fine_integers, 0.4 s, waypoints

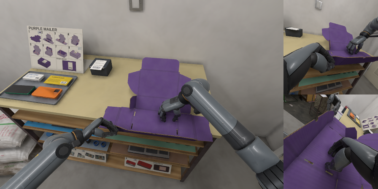R 556 -59 870, -3 -9 -100, 1 100 -9, 29, tips 16 24 124, 26 70 124, 6 69 124, -15 70 121. L 431 183 895, 16 -79 -60, -98 -4 -20, 0, tips 16 -41 123, 24 -52 125, 6 -50 124, -13 -52 121. Base. Camera 128 13 1444, 71 11 -70, 15 -99 0
55589,-5871,87046,-216,-31128,1400,2949,1639,2368,12375,2562,6986,12426,560,6946,12429,-1466,7019,12087,43110,18275,89519,16828,-17780,10434,0,1638,-4118,12300,2394,-5224,12467,560,-5016,12428,-1299,-5186,12122,0,0,0

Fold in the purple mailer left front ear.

55434,-6187,85899,-271,-30862,1619,3492,1662,2381,12357,2567,7410,12578,560,7677,12654,-1502,7011,12092,46800,17335,90019,17087,-19188,7825,0,1702,-4306,12262,2392,-4961,12376,560,-4976,12432,-1254,-5187,12123,2,0,9
